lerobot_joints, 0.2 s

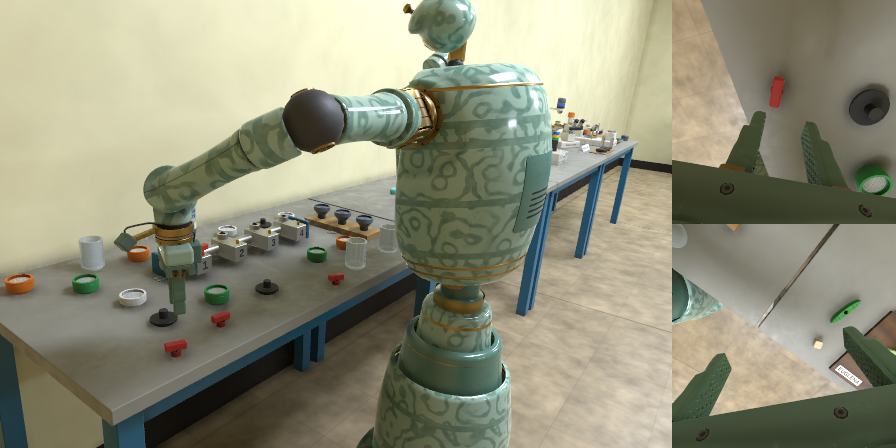R joints 122 91 -91 129 -128 136 117, 327 -403 326, 1 0 -100, 77 -63 1, 110. L joints 68 101 -90 91 -104 71 31, 286 630 102, -1 -1 -100, 88 -47 0, 36. Torso joints 295. Base. Camera -446 1167 542, 56 -77 -30, -80 -60 5
{"right_j1.pos": 121.9, "right_j2.pos": 91.3, "right_j3.pos": -90.9, "right_j4.pos": 128.6, "right_j5.pos": -127.7, "right_j6.pos": 136.1, "right_j7.pos": 117.4, "right_grip.pos": 100, "left_j1.pos": 68.4, "left_j2.pos": 101.3, "left_j3.pos": -89.9, "left_j4.pos": 91.5, "left_j5.pos": -103.6, "left_j6.pos": 71.2, "left_j7.pos": 30.5, "left_grip.pos": 33, "t1.pos": 295.5, "forward.pos": 0.0, "left.pos": 0.0, "turn_left.pos": 0.0}

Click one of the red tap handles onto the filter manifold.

{"right_j1.pos": 121.3, "right_j2.pos": 92.8, "right_j3.pos": -91.0, "right_j4.pos": 129.8, "right_j5.pos": -127.9, "right_j6.pos": 136.1, "right_j7.pos": 115.2, "right_grip.pos": 100, "left_j1.pos": 66.5, "left_j2.pos": 98.4, "left_j3.pos": -94.6, "left_j4.pos": 86.5, "left_j5.pos": -99.4, "left_j6.pos": 63.4, "left_j7.pos": 32.6, "left_grip.pos": 33, "t1.pos": 295.5, "forward.pos": 0.0, "left.pos": 0.0, "turn_left.pos": 0.0}
